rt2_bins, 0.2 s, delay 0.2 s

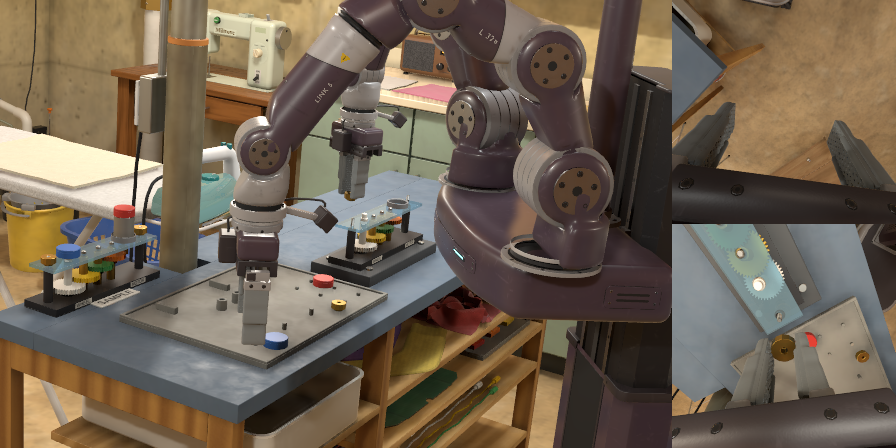R 219 -478 174, 0 0 -100, -54 84 0, 24. L 444 193 180, 0 0 -100, 0 100 0, 94. Base. Camera 551 1513 712, -15 -95 -29, -99 13 8

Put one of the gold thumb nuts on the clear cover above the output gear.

0 128 128 127 128 128 128 255 128 128 128 128 128 128 0 128 128 128
